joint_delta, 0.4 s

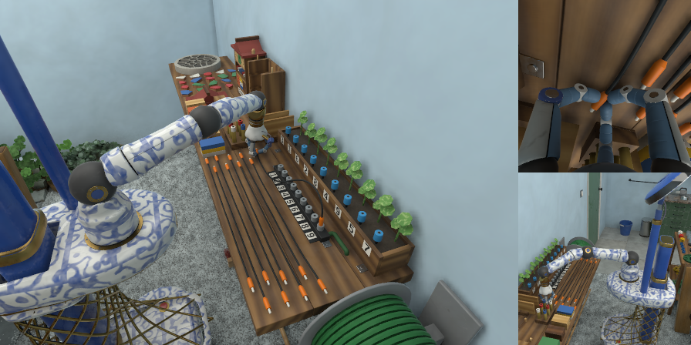R joints -14 76 50 45 133 -72 56, 602 341 2, -2 6 -100, -99 16 3, 10, tips 0 -15 132, 10 7 132, -9 8 132. Torso joints 518. Base. Camera 278 -726 750, 24 76 -61, 95 -32 -3

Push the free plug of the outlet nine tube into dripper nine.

R508461510520499484485499t500523481i475482471m523481472 B500500500
